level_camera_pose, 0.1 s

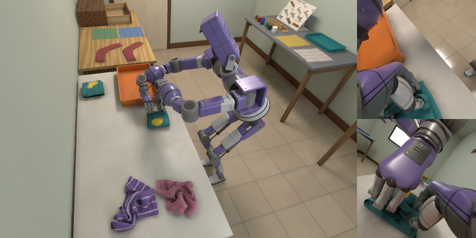R -137 993 1045, 14 91 -40, 30 -42 -85, 21, tips 15 29 125, 21 65 125, 4 65 125, -13 65 122. L -51 993 1066, 14 91 -40, 30 -42 -85, 21, tips 15 -29 124, 21 -65 125, 4 -65 125, -13 -65 122. Base. Camera 1034, 4 71 70, 100 -5 0
R466748511514591460530458415021t500500500i500500500m500500500r500500500 L487748516514591460530458415021t500500500i500500500m500500500r500500500 B500500500

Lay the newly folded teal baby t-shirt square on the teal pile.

R466748511512593464531462413021 L487748516512593464530462412021i500499500
